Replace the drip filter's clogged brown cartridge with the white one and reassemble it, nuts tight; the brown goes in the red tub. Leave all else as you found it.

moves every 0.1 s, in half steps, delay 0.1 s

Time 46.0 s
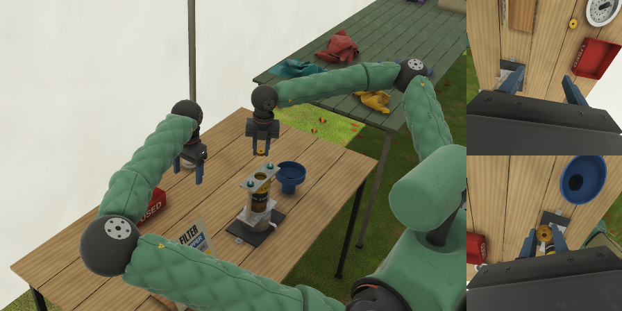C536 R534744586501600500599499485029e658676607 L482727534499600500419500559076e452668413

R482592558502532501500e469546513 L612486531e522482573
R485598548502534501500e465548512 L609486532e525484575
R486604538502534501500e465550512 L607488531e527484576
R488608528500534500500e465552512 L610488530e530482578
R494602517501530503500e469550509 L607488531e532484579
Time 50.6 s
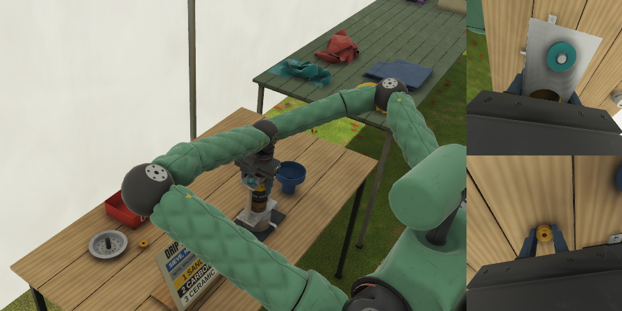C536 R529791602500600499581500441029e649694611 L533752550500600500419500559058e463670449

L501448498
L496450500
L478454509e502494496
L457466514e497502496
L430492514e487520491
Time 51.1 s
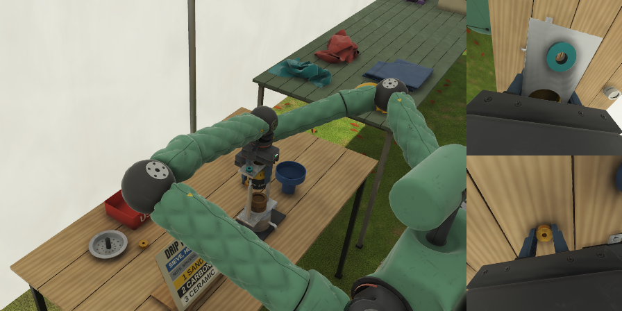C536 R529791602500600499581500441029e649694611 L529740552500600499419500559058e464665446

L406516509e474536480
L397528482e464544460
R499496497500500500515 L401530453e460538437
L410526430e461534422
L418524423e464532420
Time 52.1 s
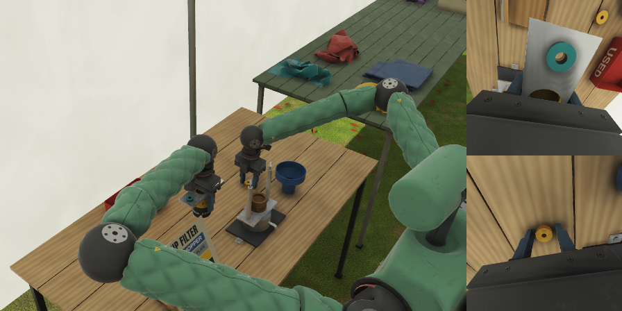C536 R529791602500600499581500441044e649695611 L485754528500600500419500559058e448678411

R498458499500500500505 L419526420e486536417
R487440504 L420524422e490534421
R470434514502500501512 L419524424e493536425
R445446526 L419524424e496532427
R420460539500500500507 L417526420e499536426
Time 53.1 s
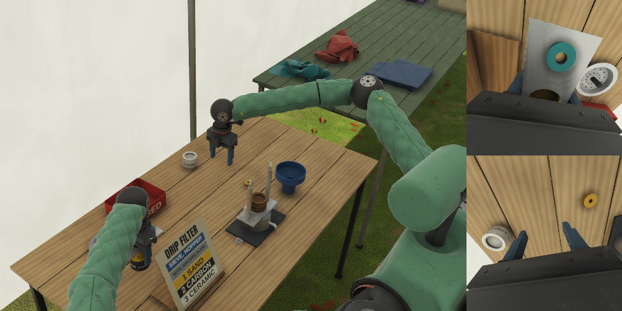C536 R497771617500600499581499441076e622690605 L439771486500600500419500559058e447697360

R407474548 L465552462e499526488
R407474548 L484548483
R411478545 L496534496
R430498537 L502518501
R454518526 L504510500500500500518
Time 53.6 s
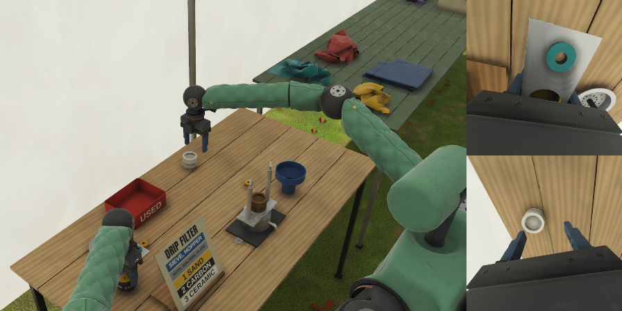C536 R473767628500600499581499441076e596696595 L433783481500600500419500559058e447701357

R479528514
R493526505 L504500500
R501520503
R502512501
hold
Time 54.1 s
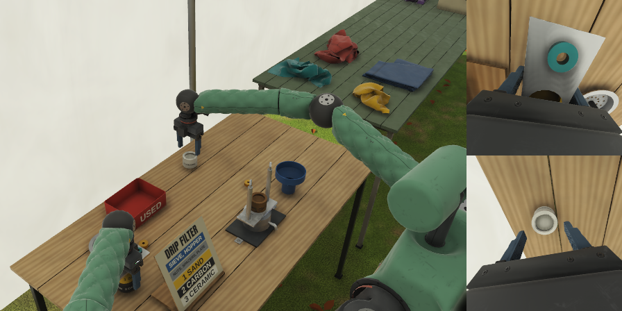C536 R470773630500600499581500441076e592700593 L434784481500600500419500559076e447702357

L503492499
L503474499
L504452500
L505424503e501478507
L507404504e503468508
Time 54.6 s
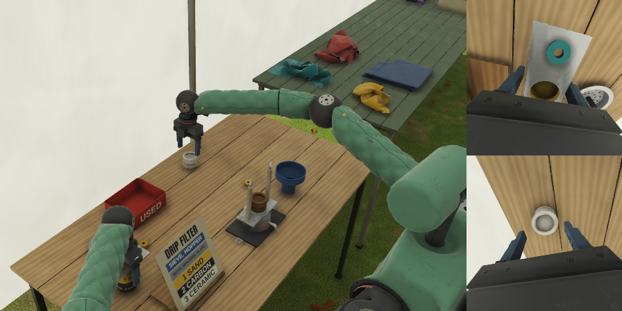C536 R470773630500600500581500441076e592701593 L434776481500600500419500559076e447699356

L512386508e503464513
L519384512e502464519
L529386519e500462527
L538388526e499460533
L551398532e498458544
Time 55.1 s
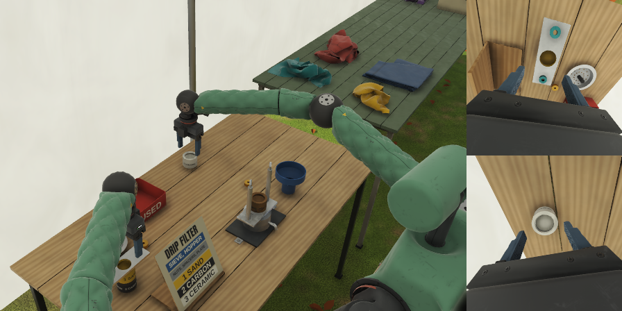C536 R470773630500600500581500441076e592701593 L438750484500600500419500559076e449691357

L563406540e499456551
L573420550e498456562
L580432555e497458568
L587448559e498458575
L592462562e498464580
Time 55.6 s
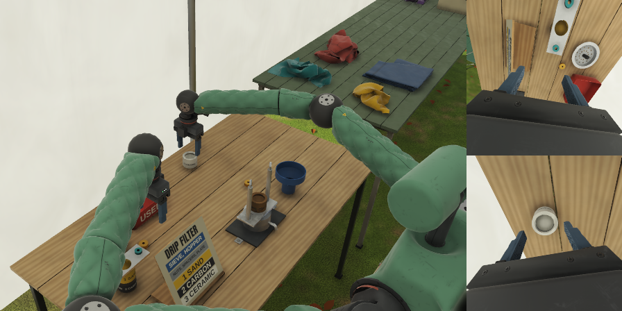C536 R470773630500600500581500441076e592701593 L458728497500600500419500559076e450676371

L597476566e499468587
L598486567e500472589
L598494567e503474593
L598498564e505478597
L597502566e509480598
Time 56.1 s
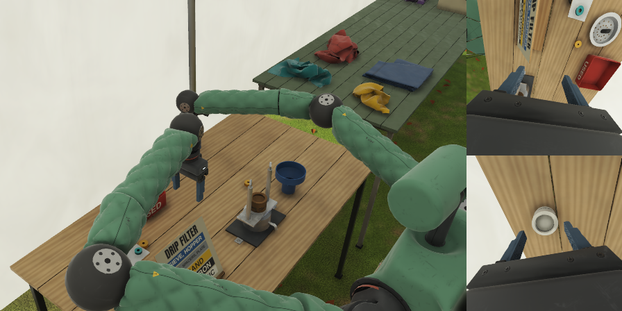C536 R470774630500600500581500441076e592701593 L481725513500600499419500559076e451669388

L590504561e511484595
L561502539
L524498514
hold
hold
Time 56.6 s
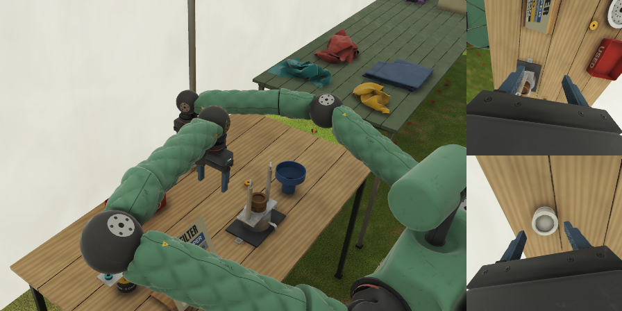C536 R470773630500600500581500441076e592700593 L495726523500600499419500559076e453664404

hold
hold
R504498500 L504498502
R506498501 L505498503
hold
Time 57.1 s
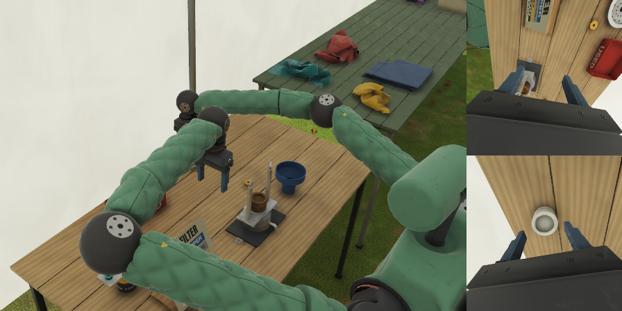C536 R471774630500600500581500441076e592701593 L495726523500600500419500559076e453664405

hold
hold
L542500528
L581502554e517488591
L604506570e527482612
L602506569e529486608
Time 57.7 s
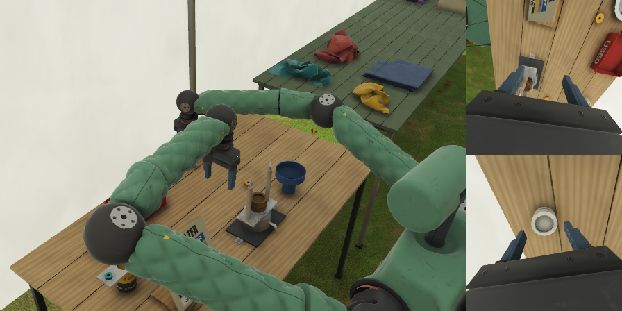C536 R471773630500600500581500441076e592700593 L503727528500600500419500559076e455662413

R503496499 L596516563e528498606
L590530561e530506606
L579556553
L567576545
L546588529
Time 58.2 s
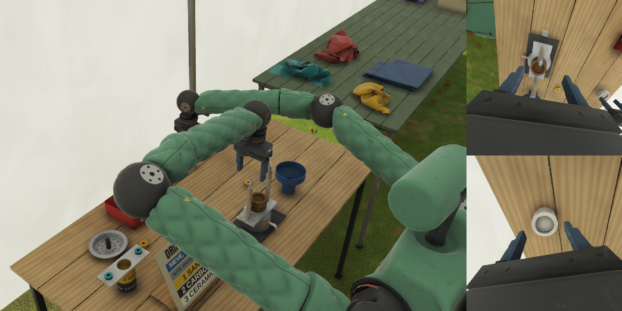C536 R471774631500600500581500441076e592701593 L529736546500600499419500559076e465661443

L526588515e499546551
L513566506
L504542500
L502522496
L502512496
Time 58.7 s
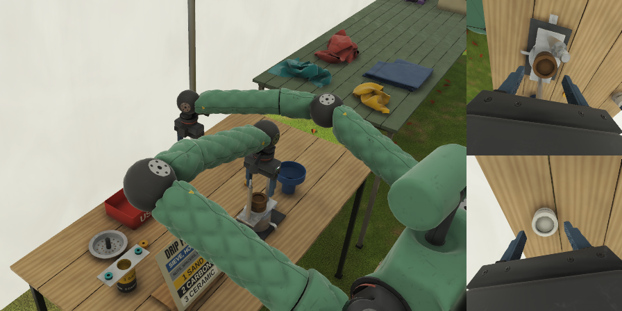C536 R471774631500600500581500441076e592700593 L534754550500600499419500559076e465667450

hold
hold
hold
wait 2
R500496496 L499498497
R500494496 L498498495
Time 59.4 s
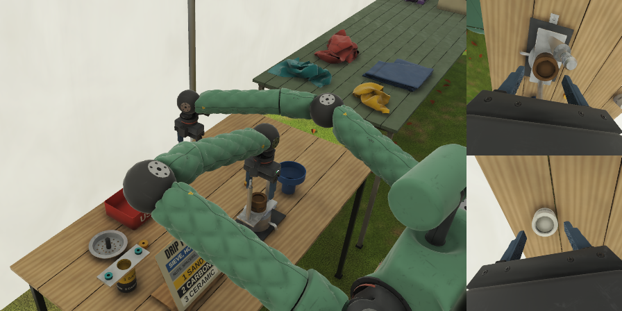C536 R471774631500600500581500441076e592700593 L534756550500600500419500559076e464668450

R500494496
hold
L501496498
hold
R502508496 L500508500
R504530497 L499528502
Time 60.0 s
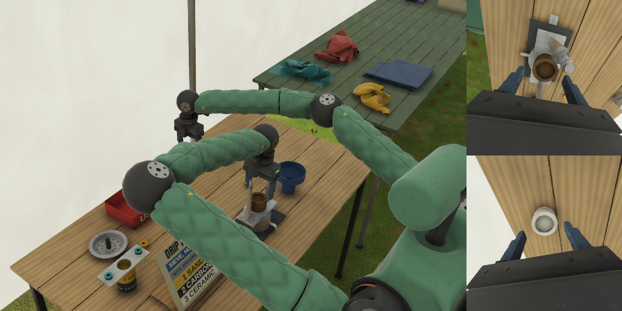C536 R471773630500600500581500441076e592700593 L534756549500600500419500559076e464668449

R504542497 L499540502
R503538499 L500536500
R501524498 L501526498
R502512496 L502514496
R502502496 L502504496
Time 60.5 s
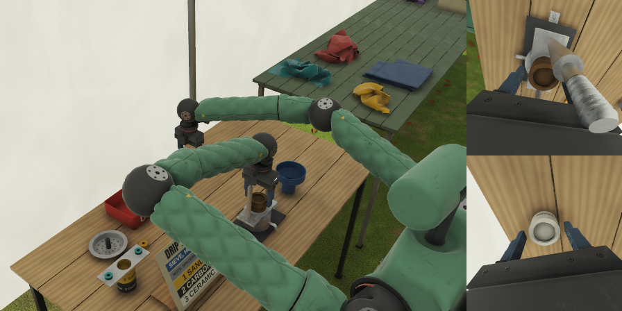C536 R471783630500600499581500441076e592705594 L533765550500600499419500559076e463673452

hold
L500498500
R501498498500500500460 L500498500502500501460e501506507
R501498498500500500460 L501498498502500501460
R502496496500500500460 L501496498500500500460
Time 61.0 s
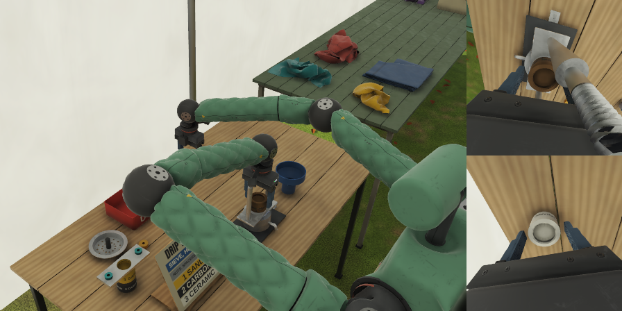C536 R471783630500600499581500441059e592705594 L534765550500600500419500559076e464672452

R502496496500500500460
R501496498500500500490
R503496499500500500490
R503496499500500500490 L501498498500500500460
L502498496500500500490
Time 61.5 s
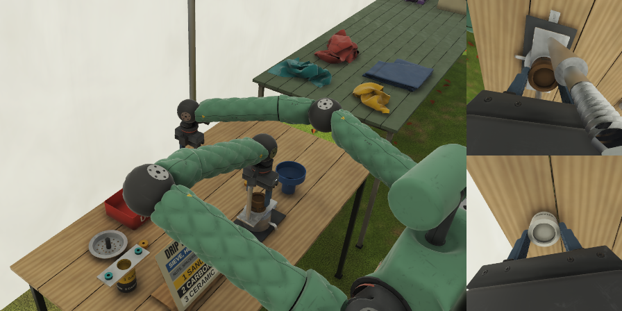C536 R471783630500600499581500441057e592705594 L533765550500600500419500559057e464672452

L501484498500500500490
L499462497500500500490
L488440501
L468424502
L439432505e489490468
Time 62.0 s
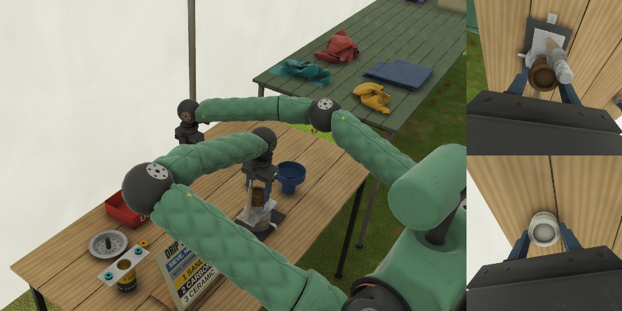C536 R471783630500600499581500441057e592705594 L532757550500600500419500559057e464670450

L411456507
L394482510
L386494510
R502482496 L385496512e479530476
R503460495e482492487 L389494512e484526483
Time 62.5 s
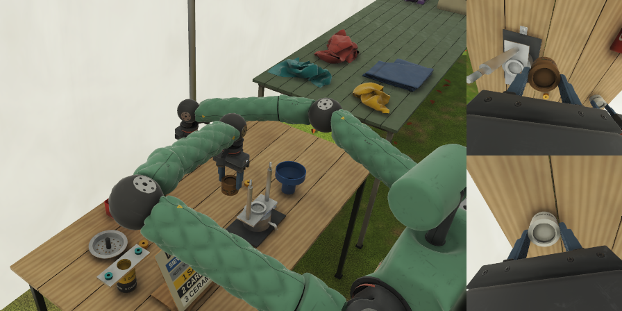C536 R471783630500600499581500441057e592705594 L504750554501600500419501559057e458671438

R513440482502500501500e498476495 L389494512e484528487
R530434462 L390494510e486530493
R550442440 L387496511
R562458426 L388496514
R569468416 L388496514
